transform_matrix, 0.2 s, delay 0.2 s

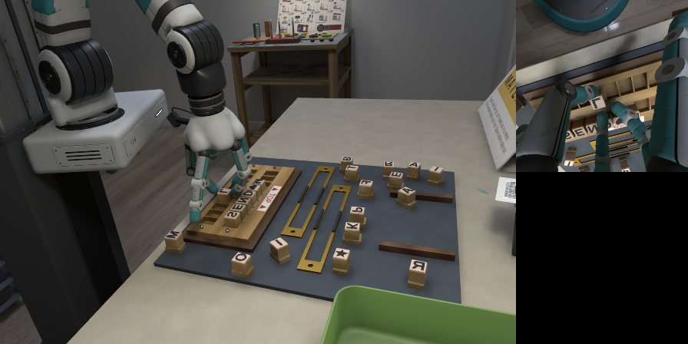R 373 -165 53, 4 6 -100, 100 4 4, 29, tips 0 -22 147, 108 -35 133, 13 17 146, -13 19 147, -109 -36 132. Base. Camera 523 -822 408, -12 89 -45, 99 8 -10
matrix: -0.043 0.998 0.042 0.373 0.997 0.041 0.059 -0.165 0.057 0.045 -0.997 0.053; gripper: 0.029; thumb: 0.000 -0.022 0.147; index: 0.108 -0.035 0.133; middle: 0.013 0.017 0.146; ring: -0.013 0.019 0.147; little: -0.109 -0.036 0.132
base: 0.000 0.000 0.000

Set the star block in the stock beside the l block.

matrix: -0.194 0.981 0.027 0.393 0.980 0.193 0.049 -0.184 0.043 0.036 -0.998 0.090; gripper: 0.028; index: 0.112 -0.036 0.130; middle: 0.013 0.018 0.146; ring: -0.013 0.019 0.146; little: -0.112 -0.037 0.130
